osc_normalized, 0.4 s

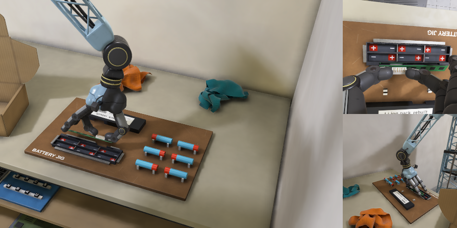R 569 -123 53, -25 14 -96, 14 98 11, 24, tips 0 -26 158, 30 108 169, 0 21 160, -30 109 169. Camera -275 -498 839, 78 14 -61, 21 -98 4

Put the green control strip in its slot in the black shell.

[-0.041, -0.006, -0.020, 0.029, 0.360, -0.002, 0.88, 0.000, 0.000, 0.000, 0.000, 0.000, 0.000, 0.000, 0.000, 0.000, 0.000, 0.000, 0.000]
